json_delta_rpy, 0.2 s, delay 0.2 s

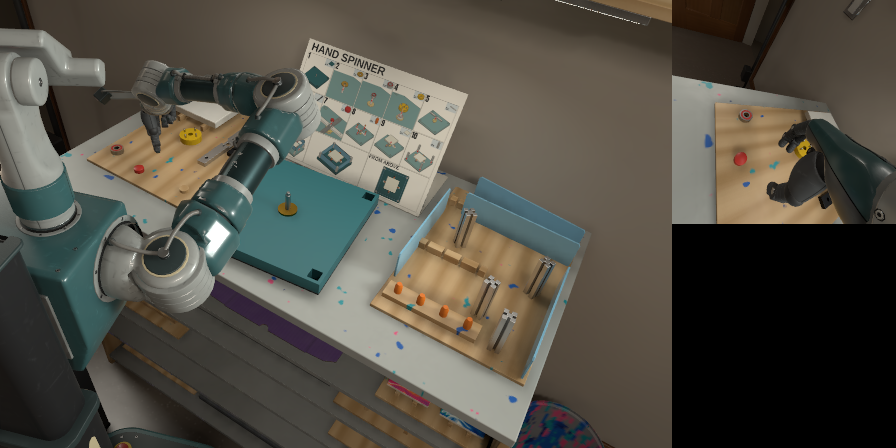R 560 118 947, -1 0 -100, 86 50 -1, 53, tips 15 12 125, 24 81 126, 6 80 125, -10 40 66, -21 39 60. Base. Camera -406 -443 1708, 72 9 -68, 20 -98 9

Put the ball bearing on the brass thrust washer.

{"arm": {"position": {"x": 9.6, "y": 41.6, "z": -12.0}, "rotation": {"roll": 0.2, "pitch": -0.2, "yaw": 3.3}, "grip": 0.55}}
